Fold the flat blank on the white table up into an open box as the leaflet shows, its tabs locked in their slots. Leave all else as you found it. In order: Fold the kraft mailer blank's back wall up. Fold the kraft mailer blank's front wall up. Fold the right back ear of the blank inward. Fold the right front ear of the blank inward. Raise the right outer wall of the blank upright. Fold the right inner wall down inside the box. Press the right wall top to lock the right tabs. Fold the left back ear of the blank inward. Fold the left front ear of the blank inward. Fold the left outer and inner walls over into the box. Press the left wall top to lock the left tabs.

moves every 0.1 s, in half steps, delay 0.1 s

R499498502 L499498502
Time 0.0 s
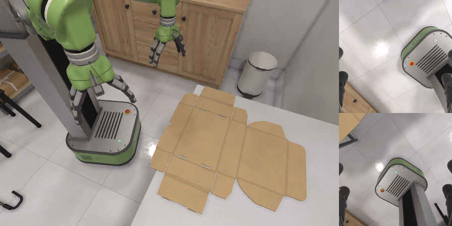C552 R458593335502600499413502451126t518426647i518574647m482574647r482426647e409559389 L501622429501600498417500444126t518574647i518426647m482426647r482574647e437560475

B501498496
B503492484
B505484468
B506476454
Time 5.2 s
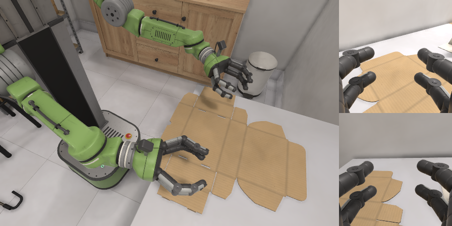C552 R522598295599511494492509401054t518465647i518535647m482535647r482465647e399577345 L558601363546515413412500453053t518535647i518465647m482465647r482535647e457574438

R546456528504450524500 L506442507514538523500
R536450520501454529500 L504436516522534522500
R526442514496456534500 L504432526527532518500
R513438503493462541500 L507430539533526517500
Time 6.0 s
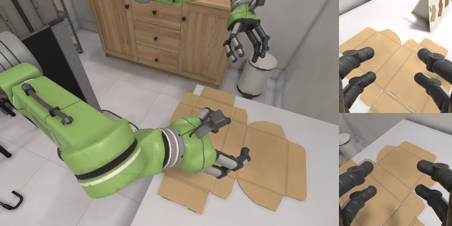C552 R531578300574555539537514408054t518465647i518535647m482535647r482465647e424551324 L561579376507555417403486482053t518535647i518465647m482465647r482535647e480553438

hold
hold
R498498500
hold
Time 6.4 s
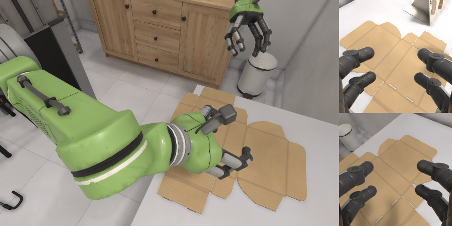C552 R530577300572557539538514409054t518465647i518535647m482535647r482465647e425549324 L561577377507557418403486482053t518535647i518465647m482465647r482535647e481551438

hold
R496498501
R494496501 L496496499
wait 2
R498498500
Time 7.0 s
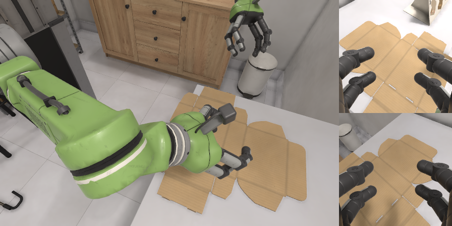C552 R530577300572557539538514409054t518465647i518535647m482535647r482465647e425549324 L561577377507557418403486482053t518535647i518465647m482465647r482535647e481551438

hold
R498502500 L498500500
R498508500e503506497 L498508500e506512499
R498520500e503520497 L496520501e506526499
R496532501e503532497 L496532501e504536499
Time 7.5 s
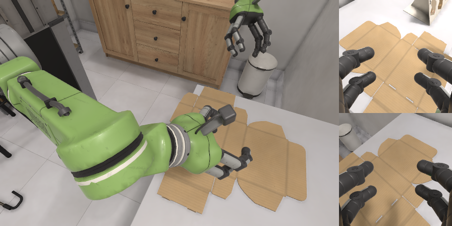C552 R530578300572557539538514409054t518465647i518535647m482535647r482465647e425551324 L561579377506557418403486482053t518535647i518465647m482465647r482535647e481554438

R498540500e503540497 L498540500e504540499
R498550500e503546497 L498550500e504546499
R499558502e504550499 L498558500e504550499
R496550501e502546500 L498550500e504548499
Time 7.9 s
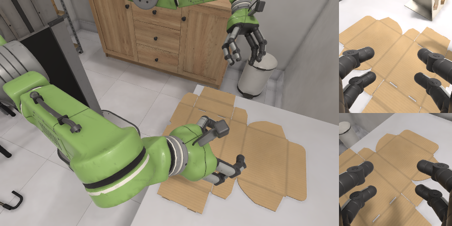C552 R530590300572557539538514409054t518465647i518535647m482535647r482465647e425561324 L561590377506557418403486482053t518535647i518465647m482465647r482535647e481564438

R496546501e503544497 L496546501e504546499
R496542501e503544497 L496542501e504544499
R498542500e503544497 L496542501e504542499
R498540500e503542497 L498540500e504542499
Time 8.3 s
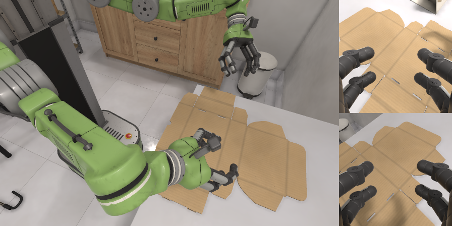C552 R530599300572557539538514409054t518465647i518535647m482535647r482465647e425571324 L561599377506557418403486482053t518535647i518465647m482465647r482535647e481574438

R498540500e503542497 L498542500e504542499
R498542500e503542497 L498540500e504542499
R498544500e503542497 L498542500e504544499
R496544501e504542499 L498544500e504544499
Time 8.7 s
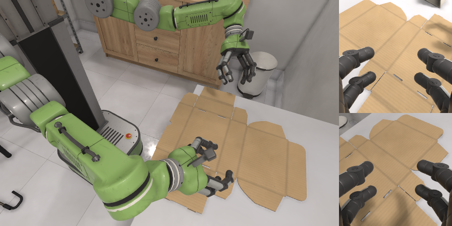C552 R530610300572557539538514409054t518465647i518535647m482535647r482465647e425580324 L561610377507557418403486482053t518535647i518465647m482465647r482535647e481584438

R496542501e502542500 L498542500e504544499
R498540500e503542497 L498540500e504542499
R498540500e503542497 L496540501e504542499
R499538502e503542497 L496540501e504542499
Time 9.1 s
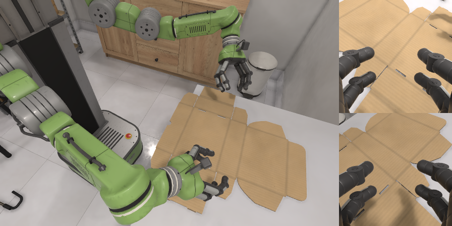C552 R530618300572557539538514409054t518465647i518535647m482535647r482465647e425590324 L561618377507557418403486482053t518535647i518465647m482465647r482535647e481593438

R499532502e503538497 L498530500e504538499
R498522500e503528497 L498520500e506528499
L498508500
R496500501
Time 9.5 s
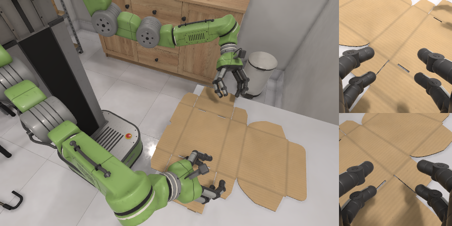C552 R530624300572557539538514409054t518465647i518535647m482535647r482465647e425596324 L561624377507557418403486482053t518535647i518465647m482465647r482535647e481599438

hold
hold
hold
R503520487500492500500 L514520507500502500500
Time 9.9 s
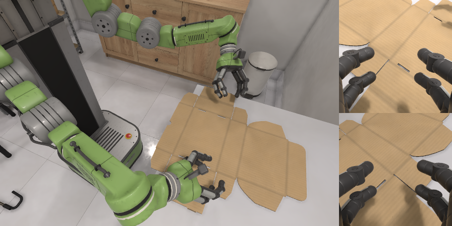C552 R530624300572557539538514409054t518465647i518535647m482535647r482465647e425596324 L561624377507557418403486482053t518535647i518465647m482465647r482535647e481599438

R508540475500484502500 L528540514
R511550469500480502500 L537548516
R508548471500482500500 L533548517
R499540486500490500500 L517540512
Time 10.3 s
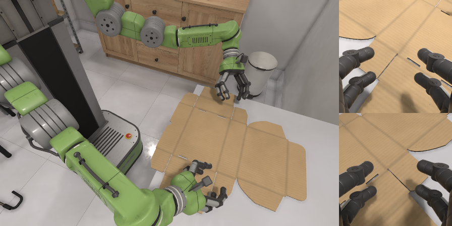C552 R532634294566557549550515415054t518465647i518535647m482535647r482465647e433588314 L568634380505557418403485483053t518535647i518465647m482465647r482535647e487598439

R491530498 L498532507500500498500
R483518506498500500500 L483518506
R476506510 L476506510
R464504515 L464504515
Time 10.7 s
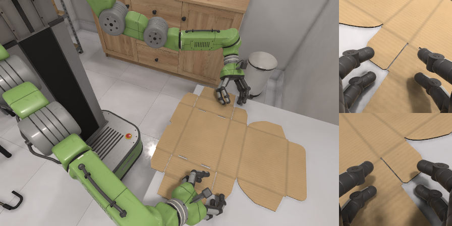C552 R530638295565558549551514415054t518465647i518535647m482535647r482465647e431590314 L566638381506557418402486484053t518535647i518465647m482465647r482535647e485600440

R455504519500500500500 L455504517
R450504522 L449504520
R448504525m500500499 L449504520
R450504524m500499499 L449504520
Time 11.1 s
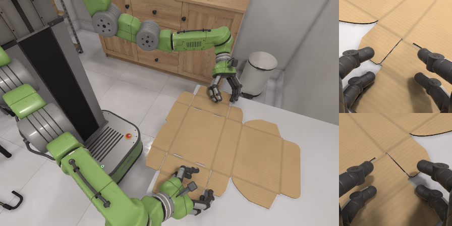C552 R520638299566558548551513415054t518465647i518535647m482536647r482465647e422598321 L557638385507557418402487483053t518535647i518465647m482464647r482535647e476606442

R454502521 L451502520
R470502513 L468502512
hold
Lm500501499
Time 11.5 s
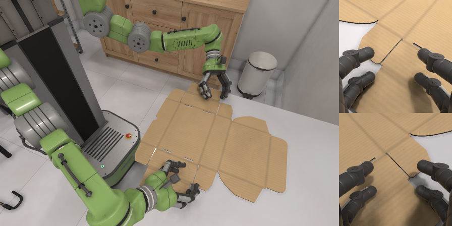C552 R514639301566557549551514415054t518465647i518535647m482535646r482465647e417602324 L550638388506557418402487483053t518535647i518465647m482464647r482535647e470608443

hold
R499498502m500499501 L498500500m500501500
R504480499m500500501 L505480497m500501500
R509462502500498500500 L515462492499500504500
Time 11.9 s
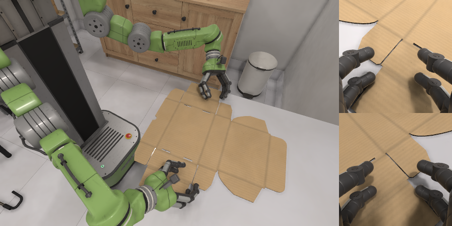C552 R514638301565558549551514415054t518465647i518535647m482535646r482465647e418601324 L551638388506557418402486483053t518535647i518465647m482465646r482535647e470607443

R502468533497488497500 L525466486494490520500
R489490566495476495500 L533486482488480538500m500500501
R483502584494470493500 L536496479484474545500
R482504589494470493500 L536498479484474545500
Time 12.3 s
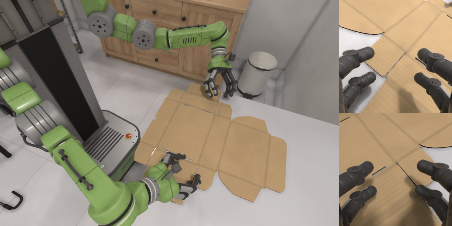C552 R514634310561558555561511421054t518465647i518535647m482535647r482465647e417602328 L557633384503553415409467476053t518535647i518465647m482465647r482535647e479602442

R482504587494470493500 L536498477484474545500
R480504587494468493500 L536496477485472547500
R480502587496468493500 L536496477485472547500
R483504582496470493500 L536496477484472545500
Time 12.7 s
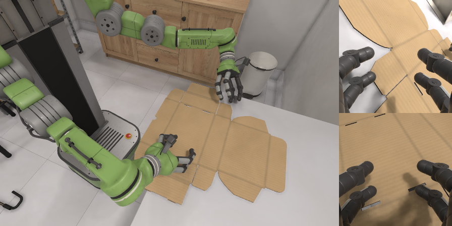C552 R510635329550558564577504436054t518465647i518535647m482535647r482465647e415604335 L565633379503544410432435466053t518535647i518465647m482465647r482535647e487596441

R489514564497480495500 L536498477484472545500
R493522541 L536498477485472547500
R494522520e498504507 L534498478485472547500e529490491
R495518505e500496502 L532496478486474543500e520502491
